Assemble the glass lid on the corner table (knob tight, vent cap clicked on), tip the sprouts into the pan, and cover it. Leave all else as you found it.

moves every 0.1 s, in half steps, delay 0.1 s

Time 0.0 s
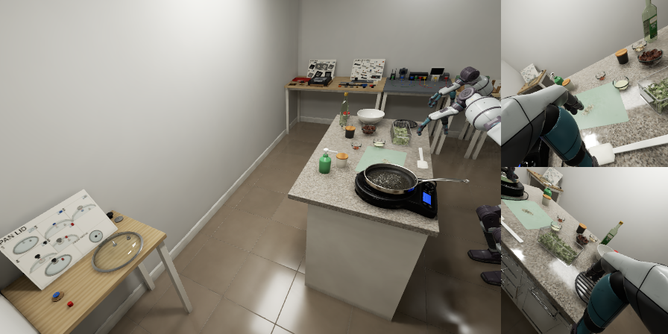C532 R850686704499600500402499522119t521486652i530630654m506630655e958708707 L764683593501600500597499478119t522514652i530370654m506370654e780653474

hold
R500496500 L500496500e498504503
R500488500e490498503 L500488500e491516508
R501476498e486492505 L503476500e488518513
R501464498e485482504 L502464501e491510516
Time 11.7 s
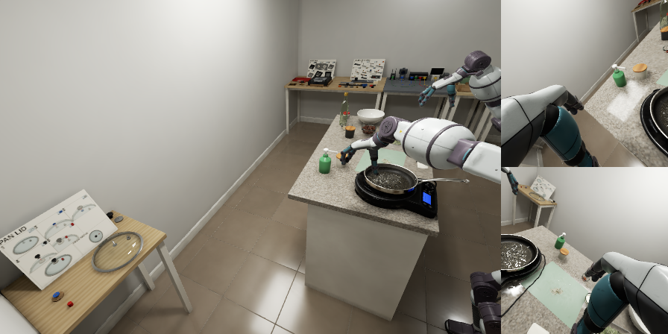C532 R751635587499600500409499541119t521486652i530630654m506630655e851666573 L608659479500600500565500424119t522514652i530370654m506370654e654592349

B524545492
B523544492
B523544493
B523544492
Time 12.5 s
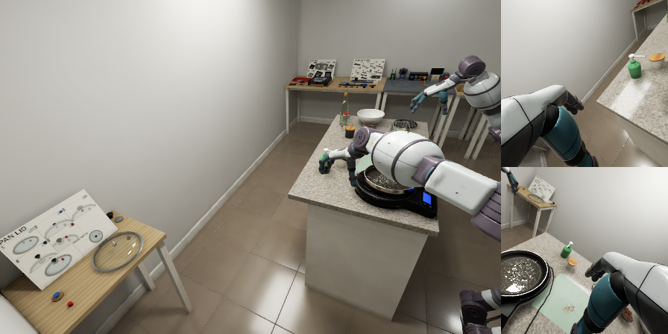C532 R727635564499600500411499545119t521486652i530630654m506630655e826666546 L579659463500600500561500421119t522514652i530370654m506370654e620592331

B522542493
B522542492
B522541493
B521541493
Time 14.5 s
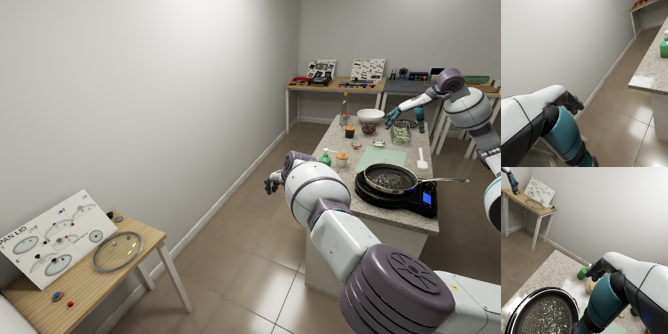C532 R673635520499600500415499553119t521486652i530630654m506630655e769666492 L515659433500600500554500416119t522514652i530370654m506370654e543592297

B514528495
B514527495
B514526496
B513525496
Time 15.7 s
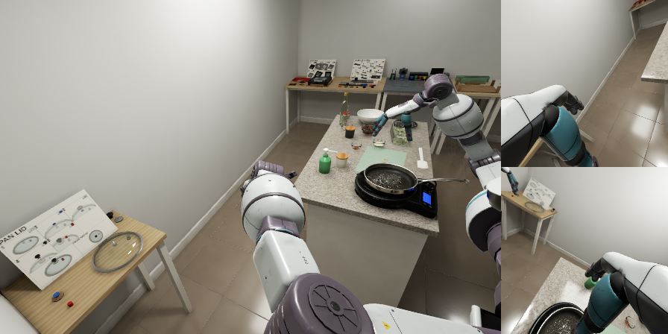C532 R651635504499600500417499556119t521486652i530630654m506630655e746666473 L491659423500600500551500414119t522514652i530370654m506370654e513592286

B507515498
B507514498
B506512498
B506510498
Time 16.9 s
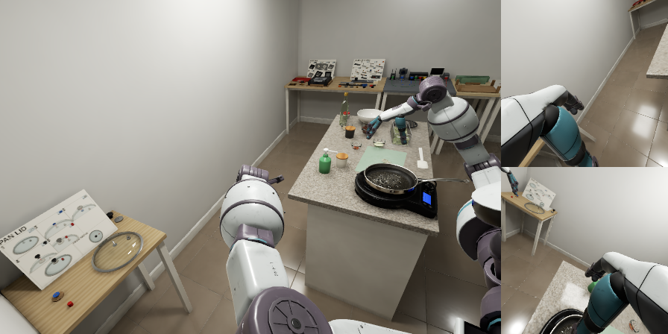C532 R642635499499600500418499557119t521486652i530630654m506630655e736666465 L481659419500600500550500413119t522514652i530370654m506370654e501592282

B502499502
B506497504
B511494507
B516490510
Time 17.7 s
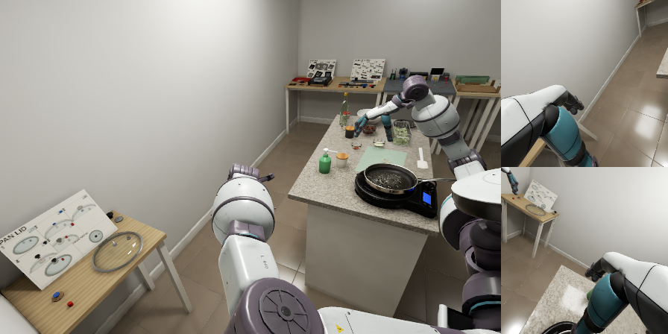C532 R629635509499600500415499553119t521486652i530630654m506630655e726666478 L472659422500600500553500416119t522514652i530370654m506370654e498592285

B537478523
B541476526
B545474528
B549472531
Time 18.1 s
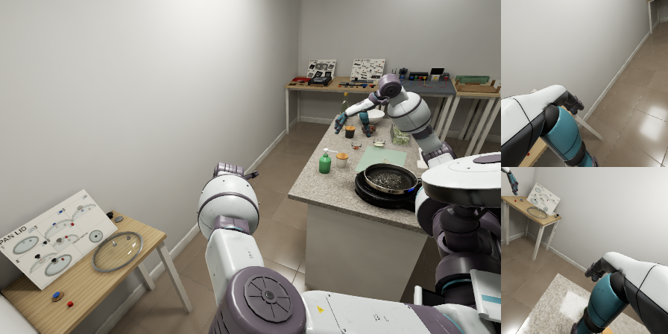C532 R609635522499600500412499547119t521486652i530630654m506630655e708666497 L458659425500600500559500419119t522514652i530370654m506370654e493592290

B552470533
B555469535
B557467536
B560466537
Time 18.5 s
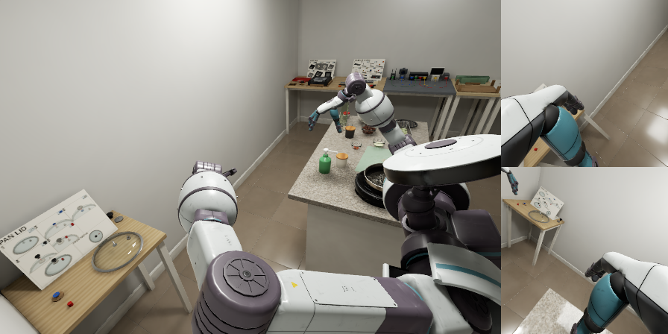C532 R579635540499600500408499539119t521486652i530630654m506630655e681666523 L437659429500600500566500425119t522514652i530370654m506370654e486592297

B563464539
B565463541
B566462542
B568462542
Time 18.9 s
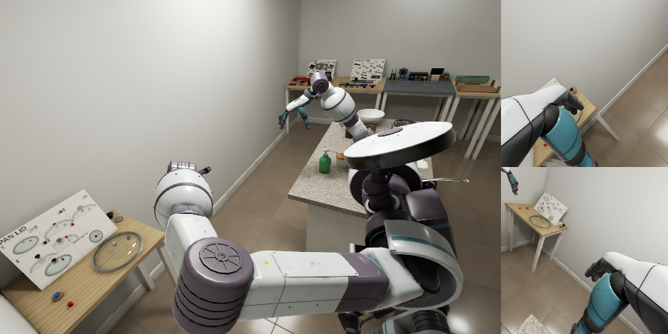C532 R541635557499600500404499528119t521486652i530630654m506630655e645666551 L413659431500600500574500433119t522514652i530370654m506370654e476592305

B569462543
B570461544
B570461544
B570460544
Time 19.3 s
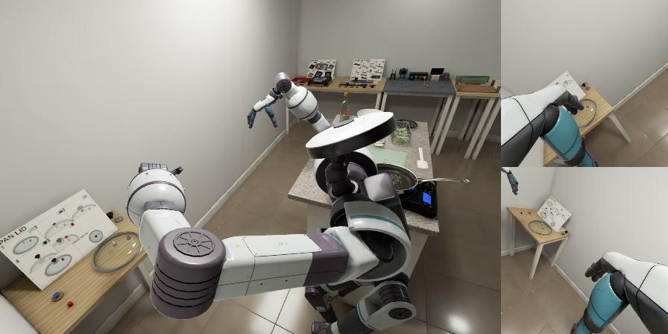C532 R498635570499600500401499516119t521486652i530630654m506630655e603666577 L386659429500600500582500443119t522514652i530370654m506370654e464592312

B570460544
B570460544
B569461543
B568462542
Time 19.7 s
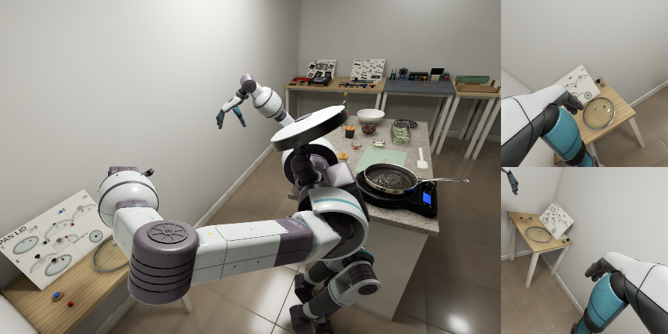C532 R453635578499600500400499504119t521486652i530630654m506630655e556666598 L360659425500600500588500453119t522514652i530370654m506370654e451592318

B567463542
B565464541
B563464540
B561465538
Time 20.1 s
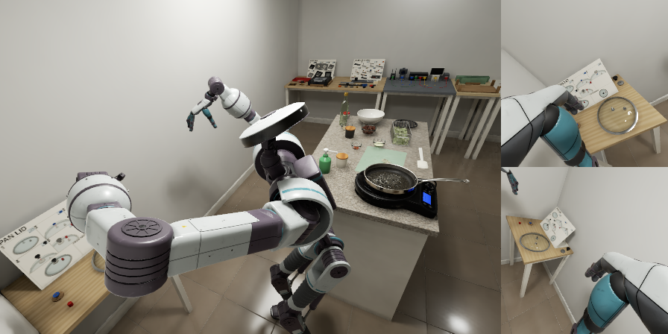C532 R410635580500600500400499492119t521486652i530630654m506630655e509666612 L335659417500600500593500464119t522514652i530370654m506370654e438592322

B558467536
B555468535
B552470533
B549472531
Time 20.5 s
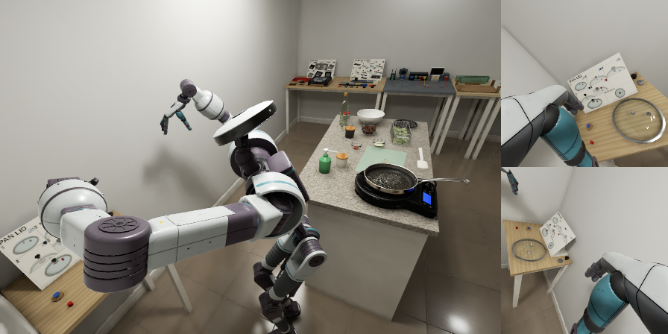C532 R372635579500600500402500482119t521486652i530630654m506630655e467666620 L314659409500600500596500473119t522514652i530370654m506370654e427592325

B546474528
B542475526
B538477524
B533480522
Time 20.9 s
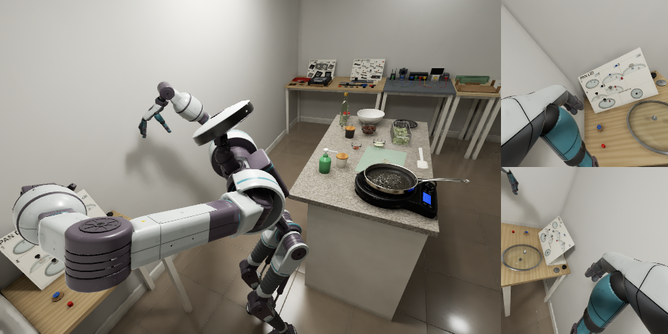C532 R343635574500600500403500475119t521486652i530630654m506630655e433666624 L298659400500600500598500481119t522514652i530370654m506370654e417592326

B529483519
B525485516
B521487513
B517490511
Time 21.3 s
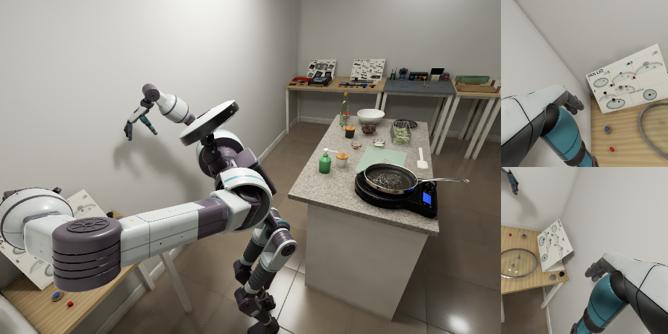C532 R325635570500600500405500470119t521486652i530630654m506630655e411666624 L289659394500600500599500486119t522514652i530370654m506370654e411592326

B512493508
B508496505
hold
hold
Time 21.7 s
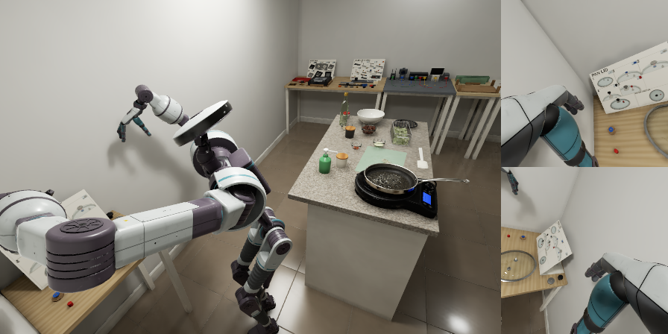C532 R317636569500600499405500468119t521486652i530630654m506630655e401666624 L285659392500600500599500488119t522514652i530370654m506370654e408592326

hold
hold
hold
hold
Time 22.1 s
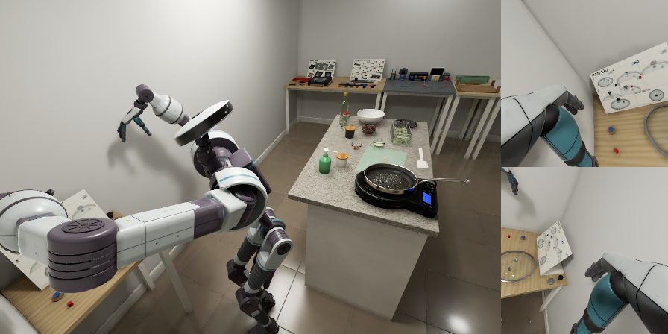C532 R318635568499600499405499468119t521486652i530630654m506630655e400666624 L286659392500600500599500488119t522514652i530370654m506370654e408592326

hold
hold
hold
hold
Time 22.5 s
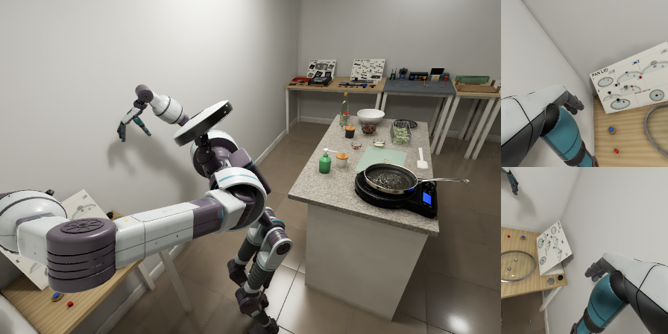C532 R318635568499600499405499468119t521486652i530630654m506630655e400666624 L286659392500600500599500488119t522514652i530370654m506370654e408592326

Li501500500
Li502500500m501500500
Li503500500m502500500
Lm503500500
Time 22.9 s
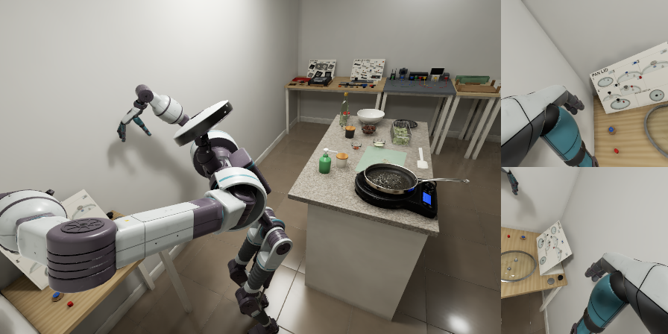C532 R318635569499600499405499468119t521486652i530630654m506630655e400666624 L286659392500600500599500488119t522514652i531371654m506370654e408592326

hold
hold
Li501500500
hold
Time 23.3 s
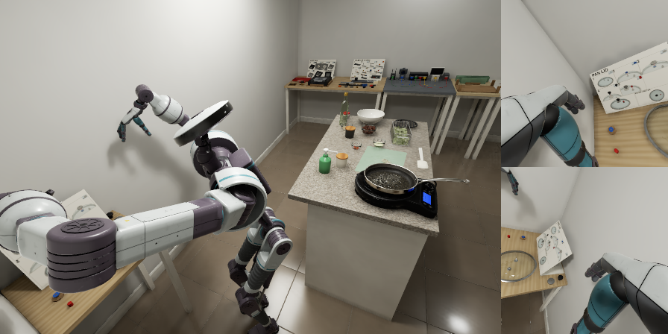C532 R318635569499600499405499468119t521486652i530630654m506630655e400666624 L286659392500600500599500488119t522514652i533371654m509370654e408592326

R500506497 L497506500t500498501i500505501m500502500
R501526488500496500500 L488524503t500495501i500508501m500506500
R502550474500492500500 L475546506500502500500t500492501i500510500m500509500
R502576461500490500500 L463570509500504500500t500490501i500510500m500510500e462534511
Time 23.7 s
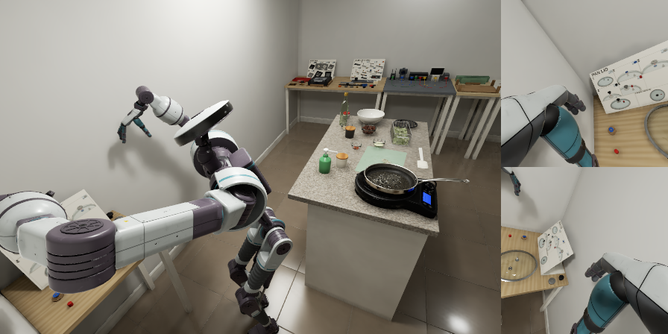C532 R318638567499600499406499466119t521486652i530630654m506630655e401667624 L285662392500600500599500488115t522511653i533378655m509374654e407592326

R503592452500488500500 L456586512500506500500t500489501i500510500m500510500e454536518
R506602449500486500500 L452594511500506500500i500510500m500511500e449542521
R507602448498486499500 L453594512i500510500m500511500e449548521
R504600445498486499500 L454592511500504500500t500498498i500510500m500511500e453552519
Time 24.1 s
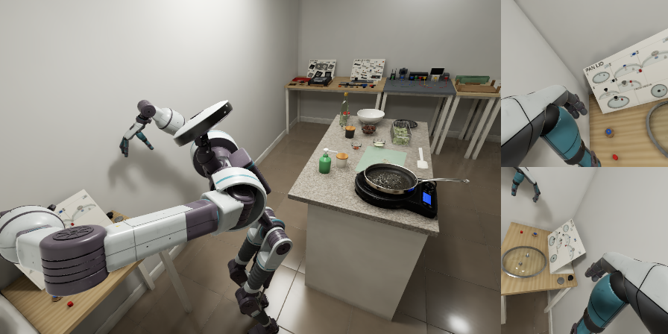C532 R319657557499600500409499458119t521486652i530630654m506630655e404679622 L276679394501600500599499484088t522498655i533391655m509388654e398600329

R501598443498486499500 L453594512499506502500t500495499i500511500m500511500e449554524
R495594441500488500500e514528491 L452594511500506503500t500491499i500505500m500511500e452554527
R490596437500488500500e516530492 L452598511t500490500i500505500m500505500e452558527
R484592435499490502500e508522493 L452596511502504501500t500489500m500504500e457562530
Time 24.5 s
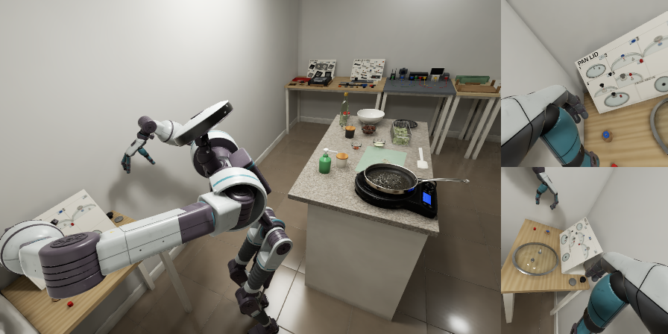C532 R319677546500600501413501450119t521486652i530630654m506630655e408688620 L266698397501600500598499481069t522491653i533402655m509401654e388611334

R478588433499490502500 L450590513500504503500t500499500i500501500m500501500e455560533
R472588431497492500500 L453598512499506502500t500492500i500505500m500506499e456568535
R469582429497492500500 L456592512t500499500i500501500m500501500e459570534
R464582428499492502500 L464590508500504500500t500495500e466566532
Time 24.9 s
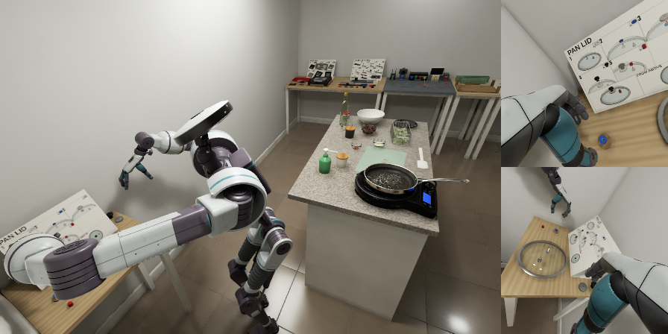C532 R314694532501600500417501445119t521486652i530630654m506630654e408689619 L257717399501600500597499478057t522483653i533406655m509406654e379624341

R464580428499492502500e460476497 L475582506t500493500i500502500m500502500e475554526
R463578429498492503500e454486488 L486562502t500497500i500499500m500499500
R465576431498494503500e451512475 L496540502500500503500m500499500
R463572432498494503500e451540463 L500516500
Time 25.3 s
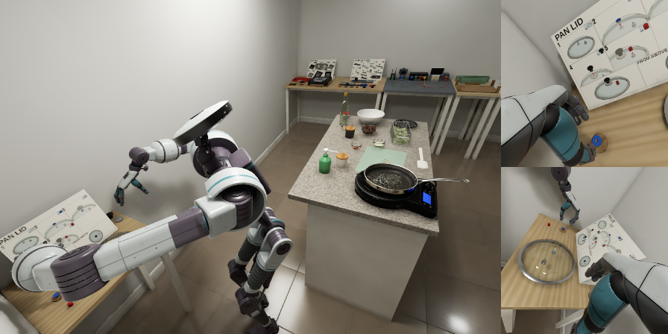C532 R307711517501600501420501440119t521486652i530630654m506630654e399683619 L252732400501600500597499476052t522478653i533406655m509405654e373635347

R467568435499494502500
R471556448499496502500
R479538464499496502500
R489520482 L500500500
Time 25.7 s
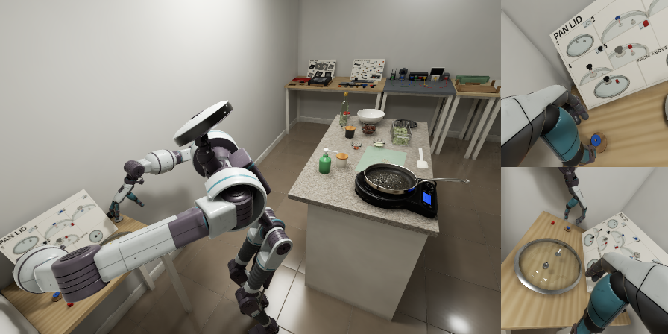C532 R301723505501600501422501437119t521486652i530630654m506630654e390693610 L252733400500600500597500476054t522479653i533404655m509404654e373636347

hold
hold
hold
hold
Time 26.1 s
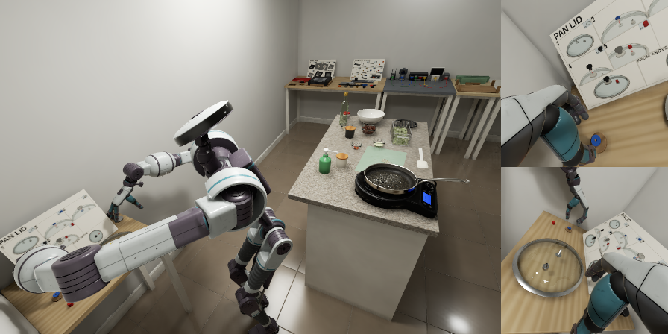C532 R300725504500600500423500436119t521486652i530630654m506630654e389696608 L252733400500600500597500476054t522479653i533404655m509404654e373636347

L498522499
L498544499
L498562499
L497560498e490534513
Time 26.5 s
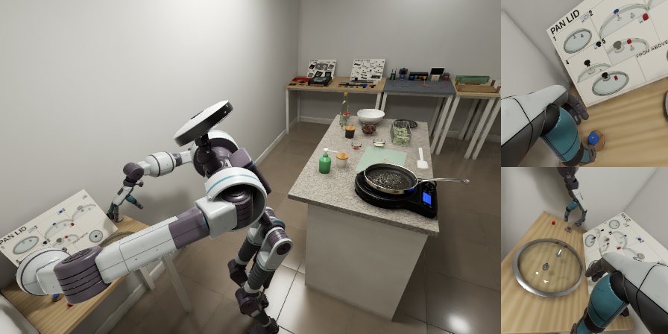C532 R300725504500600500423500436119t521486652i530630654m506630654e389696608 L252739400501600500597500476054t522479653i533404655m509404654e372639347

L498550499e493524512
L500536500
L502522501
L500516500
